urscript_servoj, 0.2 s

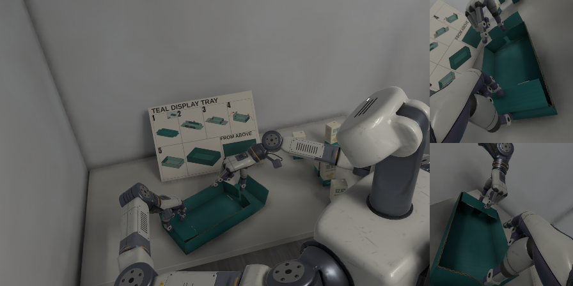R joints 53 29 -51 77 98 -50 -50, 636 -42 95, 16 42 -90, 31 84 44, 71, tips 15 -12 123, 15 104 124, 6 44 74, -10 40 66, -21 39 60. L joints 69 38 -71 68 103 -63 -54, 640 175 68, 2 -3 -100, -27 96 -4, 21, tips 14 -21 124, 16 -70 124, 6 -44 65, -10 -42 59, -22 -40 53. Torso joints 639. Base. Camera -223 536 987, 70 -45 -56, -60 -80 -11
servoj([0.9199, 0.5138, -0.8908, 1.3477, 1.7129, -0.8650, -0.8697]) # right
rq_move(66) # right
set_thumb([0.015, -0.012, 0.123]) # right
set_index([0.015, 0.104, 0.124]) # right
set_middle([0.006, 0.044, 0.074]) # right
set_ring([-0.010, 0.040, 0.066]) # right
set_little([-0.021, 0.039, 0.060]) # right
servoj([1.2030, 0.6591, -1.2327, 1.1901, 1.7959, -1.1080, -0.9447]) # left
rq_move(198) # left
set_thumb([0.014, -0.021, 0.124]) # left
set_index([0.016, -0.070, 0.124]) # left
set_middle([0.006, -0.044, 0.065]) # left
set_ring([-0.010, -0.042, 0.059]) # left
set_little([-0.022, -0.040, 0.053]) # left
set_torso([0.639])
set_base([0.000, 0.000, 0.0000])

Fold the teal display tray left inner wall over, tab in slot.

servoj([0.9251, 0.5199, -0.8801, 1.3314, 1.7294, -0.8852, -0.8860]) # right
rq_move(67) # right
set_index([0.015, 0.105, 0.124]) # right
set_little([-0.021, 0.039, 0.059]) # right
servoj([1.1883, 0.6369, -1.2532, 1.1475, 1.7785, -1.1087, -0.9596]) # left
rq_move(237) # left
set_thumb([0.016, -0.028, 0.123]) # left
set_index([0.016, -0.068, 0.125]) # left
set_middle([0.006, -0.044, 0.066]) # left
set_ring([-0.010, -0.042, 0.058]) # left
set_torso([0.638])
